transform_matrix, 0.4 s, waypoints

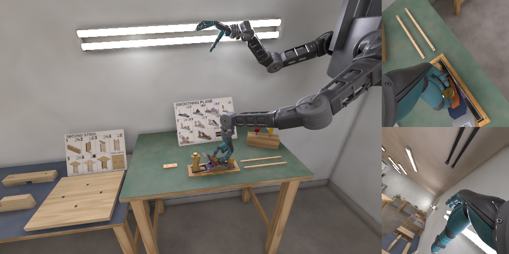R 720 127 651, 75 35 -57, 52 24 82, 96, tips 15 -12 123, 21 106 124, 4 106 125, -13 107 122. L 612 319 78, 63 29 -72, 67 26 69, 29, tips 15 -24 124, 24 -69 125, 6 -68 125, -10 -44 56. Base. Camera 500 1078 680, 28 -83 -47, -95 -29 -5
right matrix: -0.421 0.517 0.745 0.720 0.907 0.240 0.346 0.127 0.000 0.822 -0.570 0.651; gripper: 0.096; thumb: 0.015 -0.012 0.123; index: 0.021 0.106 0.124; middle: 0.004 0.106 0.125; ring: -0.013 0.107 0.122
left matrix: -0.388 0.672 0.630 0.612 0.921 0.256 0.294 0.319 0.036 0.695 -0.718 0.078; gripper: 0.029; thumb: 0.015 -0.024 0.124; index: 0.024 -0.069 0.125; middle: 0.006 -0.068 0.125; ring: -0.010 -0.044 0.056
base: 0.000 0.000 0.000

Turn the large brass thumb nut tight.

right matrix: -0.420 0.517 0.746 0.720 0.907 0.240 0.345 0.127 0.000 0.821 -0.570 0.651
left matrix: -0.765 0.107 0.636 0.612 0.364 0.886 0.289 0.320 -0.532 0.452 -0.716 0.079; thumb: 0.016 -0.025 0.124; middle: 0.006 -0.069 0.125
